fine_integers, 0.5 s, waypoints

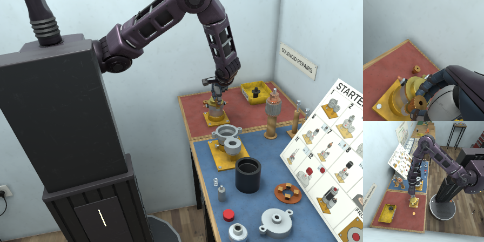R 75 -502 115, 0 0 -100, 99 -11 0, 17, tips 13 24 104, 20 55 105, 5 54 105, -8 36 47, -18 35 43. Base. Camera -776 -179 645, 81 -16 -56, -27 -96 -11
7450,-50247,11513,23396,20932,-69,1740,1282,2424,10435,2022,5475,10503,518,5373,10536,-835,3568,4663,-1829,3534,4255,0,0,0

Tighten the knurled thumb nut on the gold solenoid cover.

7538,-49991,11572,8952,30113,-76,2509,1279,2012,10441,2032,5782,10502,507,5816,10558,-840,3427,4661,-1796,3536,4241,-2,6,2
